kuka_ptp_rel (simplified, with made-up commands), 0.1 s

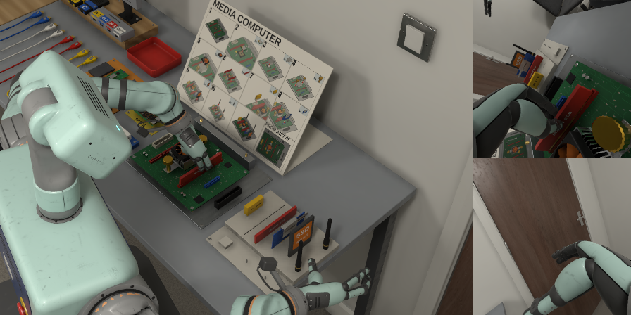R joints 1 14 -12 143 11 -72 111, 437 -180 257, 72 60 -34, 67 -74 11, 81, tips 13 -10 103, 18 89 104, 3 90 105. L joints 12 69 -25 101 109 -57 -56, 415 343 50, 24 7 -97, -25 97 1, 0, tips 11 -34 104, 18 -46 106, 5 -47 105. Torso joints 290. Base. Camera -85 -733 1306, 34 61 -72, 88 -48 1

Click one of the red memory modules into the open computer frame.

L: PTP_REL {A1 -0.01, A2 -0.24, A3 -0.05, A4 -0.34, A5 -0.02, A6 0.02, A7 -0.33}
L: GRIP(0.0)
